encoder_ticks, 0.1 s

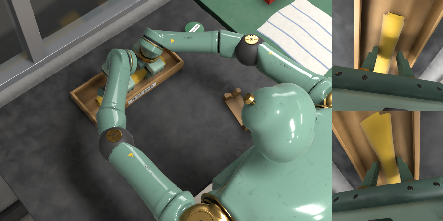R joints 89 4 -92 48 -129 85 111, 655 -55 36, 23 1 -97, -97 -2 -23, 42. L joints 89 6 -91 51 -131 85 115, 655 61 39, 25 -2 -97, 97 3 25, 42. Torso joints 312. Base. Camera -79 510 1363, 37 -34 -87, -64 -77 3
3064,2095,997,2591,585,3016,3306,42,3061,2119,1009,2629,562,3017,3354,42,312,0,0,2048

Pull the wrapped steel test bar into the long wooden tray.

3108,2140,993,2699,582,3066,3342,42,3105,2160,1005,2730,560,3069,3386,43,312,0,0,2048
